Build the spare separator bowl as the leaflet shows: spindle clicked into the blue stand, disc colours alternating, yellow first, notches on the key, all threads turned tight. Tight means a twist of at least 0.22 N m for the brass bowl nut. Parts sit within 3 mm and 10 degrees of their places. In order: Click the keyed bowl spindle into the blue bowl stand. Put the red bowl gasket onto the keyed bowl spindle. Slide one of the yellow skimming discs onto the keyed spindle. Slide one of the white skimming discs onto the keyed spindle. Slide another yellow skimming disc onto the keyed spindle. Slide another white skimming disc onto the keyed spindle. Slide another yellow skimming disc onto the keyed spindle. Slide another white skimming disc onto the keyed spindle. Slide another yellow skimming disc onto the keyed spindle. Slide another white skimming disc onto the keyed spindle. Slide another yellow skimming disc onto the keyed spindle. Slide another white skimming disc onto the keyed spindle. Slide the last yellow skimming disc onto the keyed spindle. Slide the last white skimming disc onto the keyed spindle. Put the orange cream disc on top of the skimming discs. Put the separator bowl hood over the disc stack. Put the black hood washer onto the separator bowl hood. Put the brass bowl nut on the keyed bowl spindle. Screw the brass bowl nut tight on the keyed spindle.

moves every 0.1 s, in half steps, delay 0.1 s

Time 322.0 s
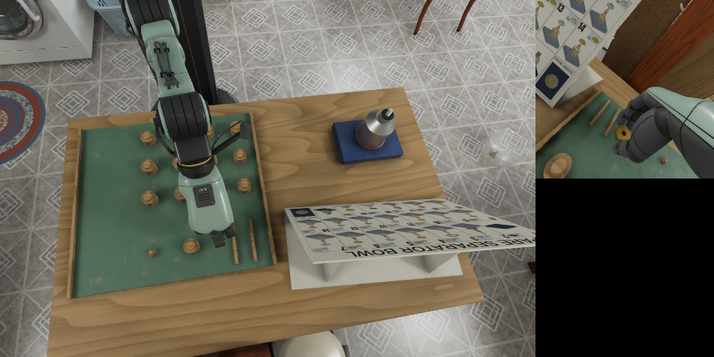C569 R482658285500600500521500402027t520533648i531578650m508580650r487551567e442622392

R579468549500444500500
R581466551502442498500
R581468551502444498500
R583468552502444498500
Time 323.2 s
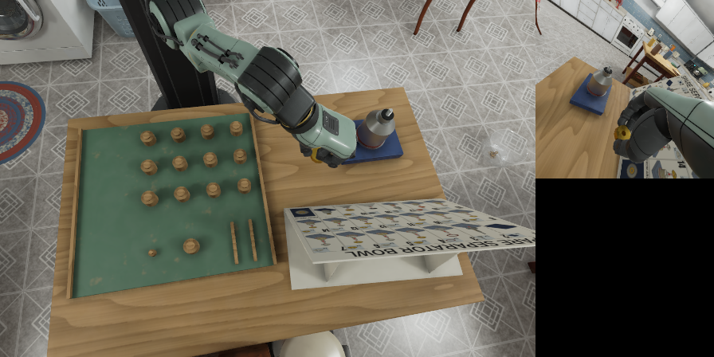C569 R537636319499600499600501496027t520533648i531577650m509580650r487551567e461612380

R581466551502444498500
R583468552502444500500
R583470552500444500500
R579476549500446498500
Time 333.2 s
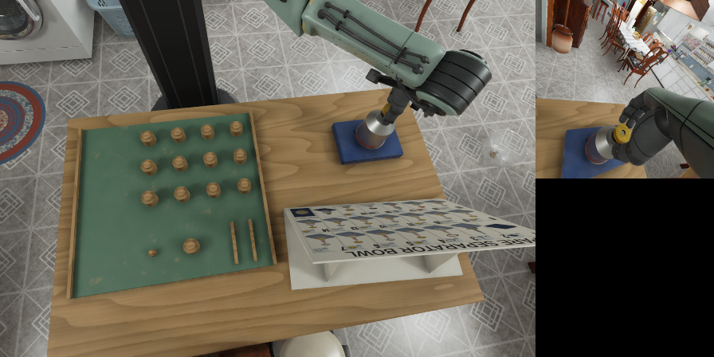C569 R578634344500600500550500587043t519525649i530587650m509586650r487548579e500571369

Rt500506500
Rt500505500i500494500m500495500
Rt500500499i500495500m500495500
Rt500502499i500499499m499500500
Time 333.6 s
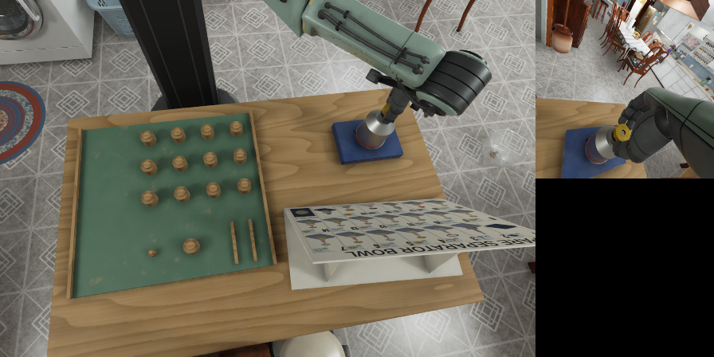C569 R578634344500600500550500587033t519530649i530581650m509582650r487548579e500571369

Rt501508498i500497499m499499499r500500499
Rt501514497i499495498m499497498r500500496
Rt501517496i499493498m500494498
Rr500500496
R502498502500508500500r500500497
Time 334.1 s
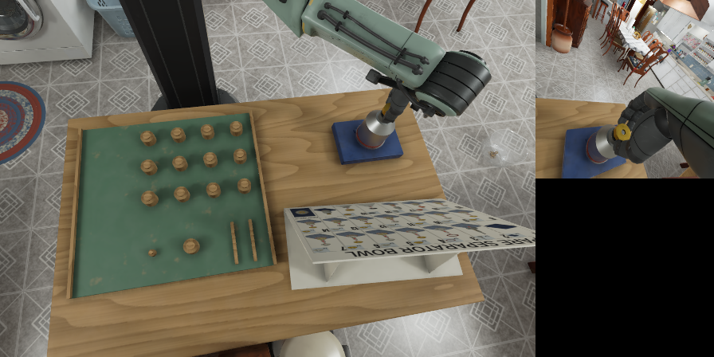C569 R578634344500600500550500587028t520532648i530579650m508579649r487548576e500571369

R502498502500522500500r500500497
R500498500500532500500r500501497
R500498502500536500500t502515497r500501497
R500498502500536500500
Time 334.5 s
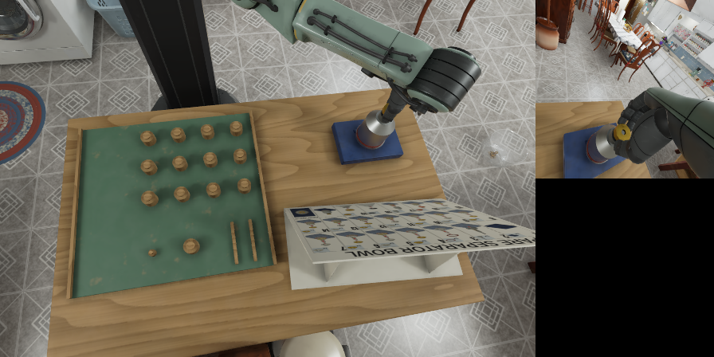C569 R578634344500600500562500579027t518532648i531579649m508578649r487549572e497579371

R500498502500536500500t503515497r500501497
R502498502500546500500
R502498502500558500500
R502498502500564498500r500502498
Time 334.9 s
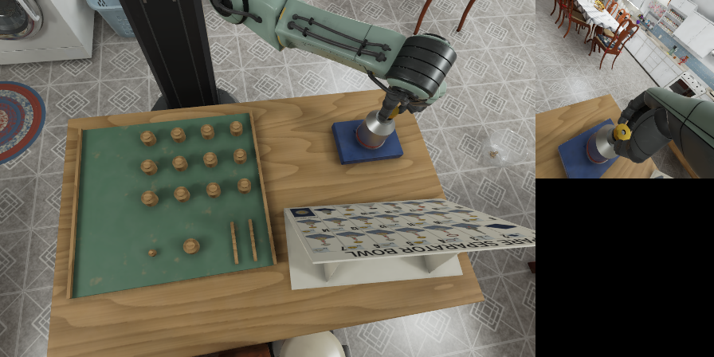C569 R578634344499600500582500557027t518532649i531579649m508578649r487550569e490591376

R502498502500570498500
R502498502500574500500
R502498502498576500500
R502498502498576500500
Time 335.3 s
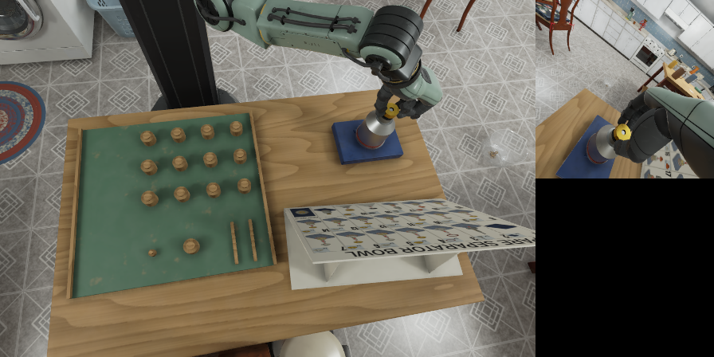C569 R578634344500600501600500508027t518532649i531579649m508578649r487552567e483603386

R504498503498574500500t504515496
R504498503498574500500
R504498503498574500500
R504498503498574500500
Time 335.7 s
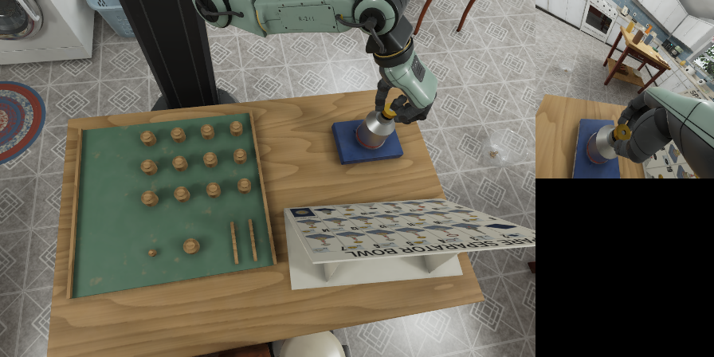C569 R577634344500600501588500453027t518533648i531579649m508579649r487552567e481609395

R504498503500574502500
R504498503500574502500t505514497m500495498
R504498501498574502500
R504498501498578502500
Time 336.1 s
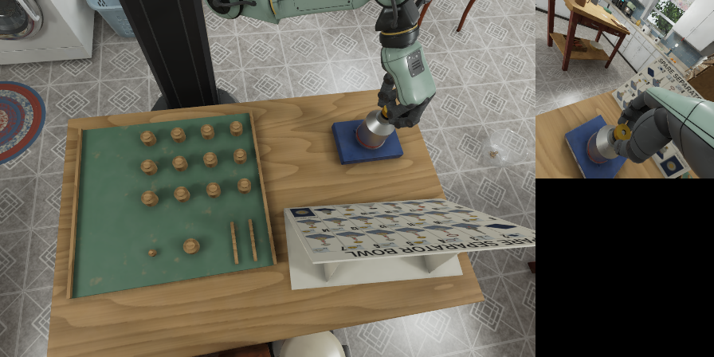C569 R577634344500600501555501417027t518533648i531579649m508579649r487552567e486608401

R504498503498580502500
R506498501498576502500
R506498501500570502500
R504496501500568500500
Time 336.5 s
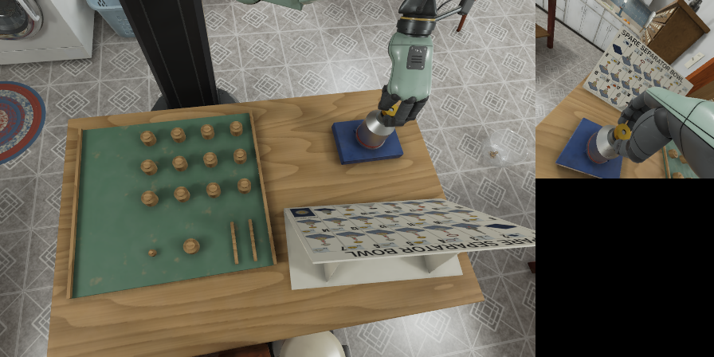C569 R578634345500600500493500400027t519533648i531579649m508579649r487552567e497599403

R500498500500560502500
R500498500500546502500
R500498500500536502500
R500498500500534500500
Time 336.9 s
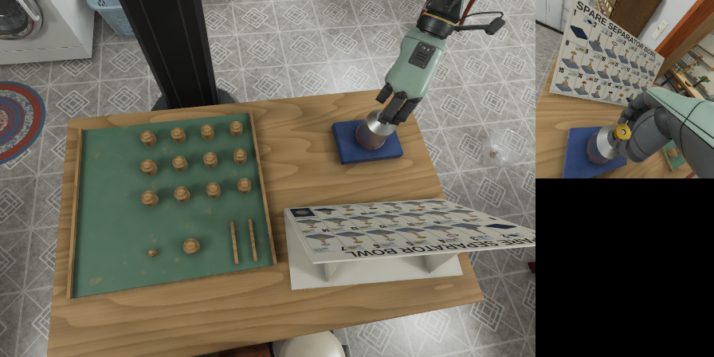C569 R578634345500600500451500413027t520533648i531579649m508579649r487552567e508586401

R500498500500534500500
R500498498500534500500
R500496498500522500500
R500496500
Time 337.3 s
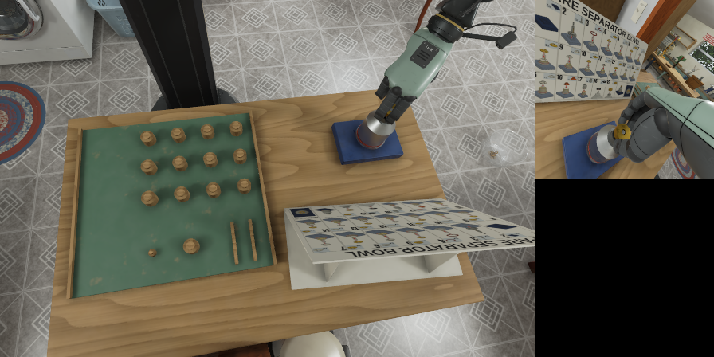C569 R578634345500600500433500426027t520533648i531579649m508579649r487552567e515573398

hold
hold
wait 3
R500494500
hold
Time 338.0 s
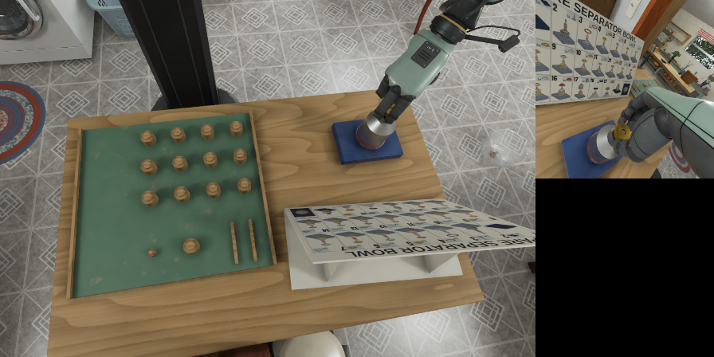C569 R578634345500600500428500430027t520533649i531579650m508579649r487552567e516571397

hold
Rt502508498i499496499m500497499
R498496500500498500500t500501500i500499500m500499500
R498496500500488500500t500499500i500501500m500501500
R498498500500476500500
R500500500500466500500t500500499i500501500m500501500
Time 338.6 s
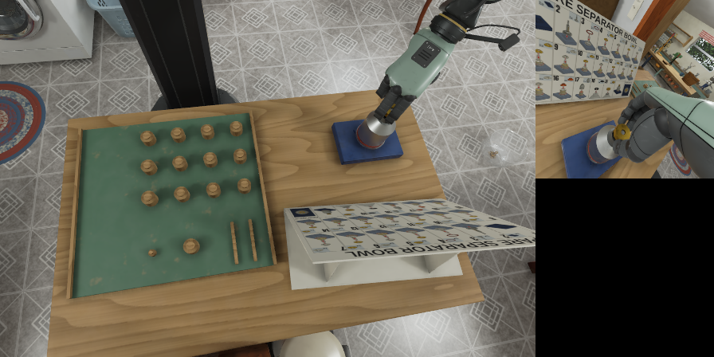C569 R578634344500600500431500427029t520531649i531580650m508580649r487552567e515574398

R500502500500458500500t500499500i500501500m500501500
R498502502500454500500t500496500i500504500m500504500
R498502502500454500500t500493500i500505500m500506500r500498505
R498500500500446500500t499495500r500498506
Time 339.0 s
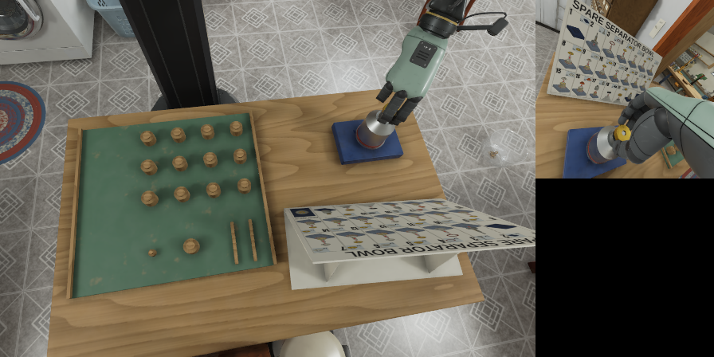C569 R578634344500600500456500410033t520530649i531582650m508582650r487552567e507587401

R498500500500434500500m500502500r500499506
R498502500500426500500i500501500r500499507
R498502500500424500500t500501500r500499506
R498500500500424498500t500501500r500499505
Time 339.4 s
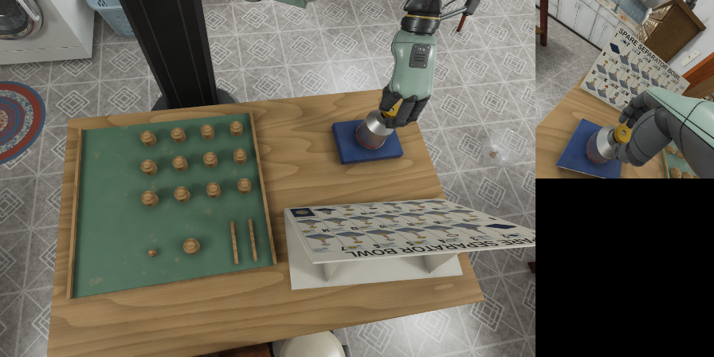C569 R578634345499600500503500400043t519525649i531586650m508587650r487550574e495601403

R500500500500426498500
R498502498500426498500
R498502498500426498500
R500502500502426498500
